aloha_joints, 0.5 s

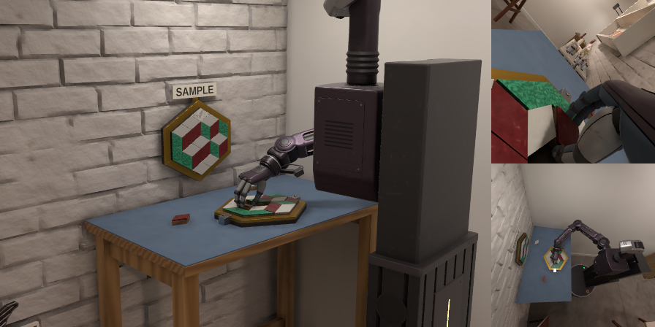R joints 69 58 -92 100 129 -34 -78, 464 -111 34, 16 31 -94, 8 94 32, 32, tips 13 15 105, 20 59 106, 5 60 105, -8 35 49, -18 34 45. Torso joints 651. Base. Camera -594 1069 494, 65 -73 -21, -74 -67 0
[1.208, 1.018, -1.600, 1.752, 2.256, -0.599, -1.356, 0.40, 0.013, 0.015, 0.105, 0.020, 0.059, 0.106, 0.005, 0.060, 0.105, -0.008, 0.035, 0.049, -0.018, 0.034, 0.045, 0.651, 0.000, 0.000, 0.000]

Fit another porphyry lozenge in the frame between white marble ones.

[1.208, 1.017, -1.603, 1.751, 2.253, -0.597, -1.354, 0.54, 0.013, 0.008, 0.105, 0.020, 0.068, 0.106, 0.005, 0.068, 0.106, -0.008, 0.035, 0.049, -0.018, 0.034, 0.045, 0.651, 0.000, 0.000, 0.000]
